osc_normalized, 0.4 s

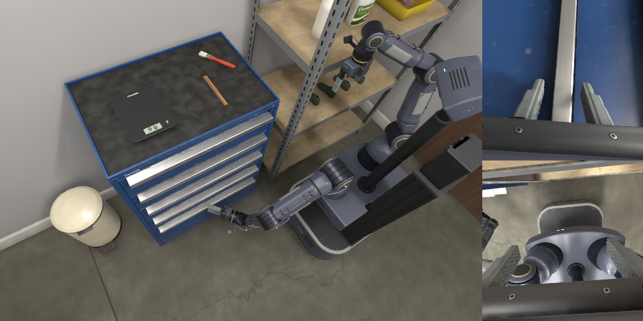R 306 41 997, 0 0 -100, 0 -100 0, 110. L 337 661 328, 77 64 0, 0 0 100, 46. Camera -128 889 1795, 38 -32 -87, -53 -84 8

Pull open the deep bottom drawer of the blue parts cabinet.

[0.000, 0.000, 0.000, 0.000, 0.000, 0.000, -1.00, 0.095, -0.002, 0.001, -0.004, 0.002, -0.002, 0.89]
